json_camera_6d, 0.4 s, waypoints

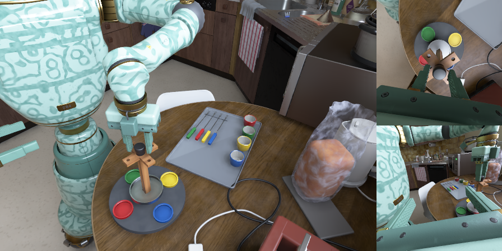R -395 24 567, 72 -38 58, 70 37 -61, 110. L -123 54 593, -1 77 64, 99 8 -9, 40. Base. Camera 648, 1 -77 -64
{"right": {"position": [-0.395, 0.024, 0.567], "rotation": [-0.018, -0.845, -0.535, 0.696, 0.373, -0.614], "gripper": 0.110}, "left": {"position": [-0.123, 0.054, 0.593], "rotation": [0.121, -0.633, 0.764, 0.993, 0.082, -0.089], "gripper": 0.040}, "base": [0.000, 0.000, 0.000]}

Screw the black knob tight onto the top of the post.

{"right": {"position": [-0.395, 0.024, 0.567], "rotation": [-0.019, -0.845, -0.535, 0.696, 0.373, -0.614], "gripper": 0.110}, "left": {"position": [-0.124, 0.054, 0.593], "rotation": [0.096, -0.635, 0.766, 0.995, 0.067, -0.070], "gripper": 0.035}, "base": [0.000, 0.000, 0.000]}
